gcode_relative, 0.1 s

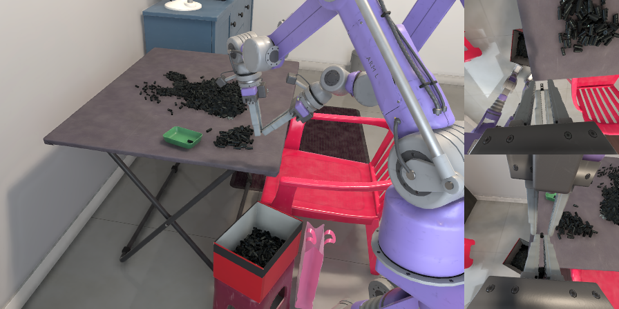R 487 74 774, 50 51 -70, 70 -72 -2, 7. L 505 92 773, -18 -14 -97, 70 -72 -3, 25. Camera -298 734 1328, 70 -48 -53, -55 -83 3

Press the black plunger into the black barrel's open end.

T1 G91 G1 X0.0 Y0.0 Z0.0 A0.0 B0.0 C0.0 S0.0
T2 G91 G1 X1.9 Y1.4 Z-0.1
